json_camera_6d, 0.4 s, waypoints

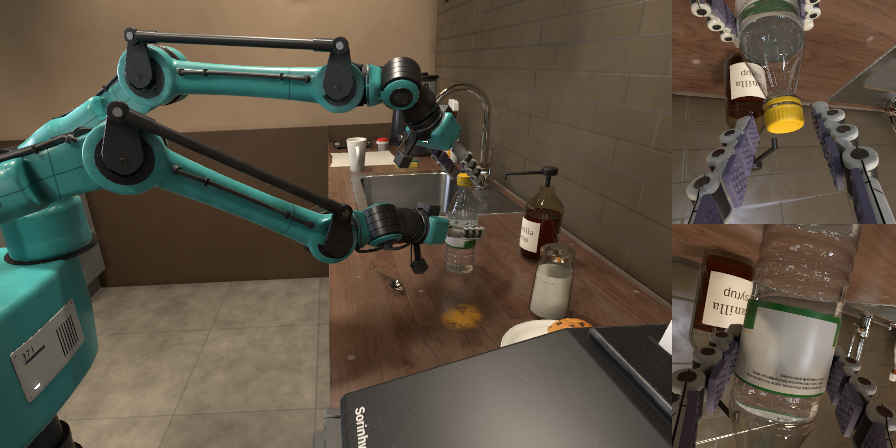R 276 8 905, 76 2 64, -62 -26 74, 62. L 260 -105 849, 60 50 63, -58 -27 76, 45. Camera 447, -4 -93 -36
{"right": {"position": [0.276, 0.008, 0.905], "rotation": [-0.186, 0.965, 0.185, -0.618, -0.261, 0.742], "gripper": 0.062}, "left": {"position": [0.260, -0.105, 0.849], "rotation": [-0.550, 0.825, -0.128, -0.585, -0.271, 0.765], "gripper": 0.045}}

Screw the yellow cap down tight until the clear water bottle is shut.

{"right": {"position": [0.276, 0.009, 0.904], "rotation": [-0.187, 0.964, 0.188, -0.617, -0.264, 0.742], "gripper": 0.052}, "left": {"position": [0.259, -0.106, 0.850], "rotation": [-0.523, 0.839, -0.148, -0.628, -0.263, 0.732], "gripper": 0.045}}
